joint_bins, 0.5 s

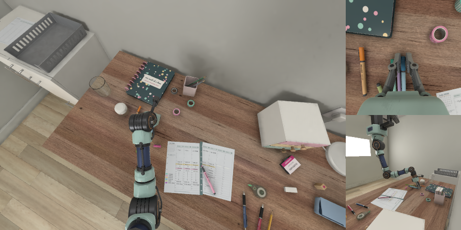R joints -30 10 102 -10 -85 20, 447 216 779, 47 8 -88, 16 -99 0, 13. Torso joints 289. Base. Camera 250 25 1465, 32 16 -93, 44 -90 0

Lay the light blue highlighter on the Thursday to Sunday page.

154 119 170 140 99 100 21 128 128 128 128
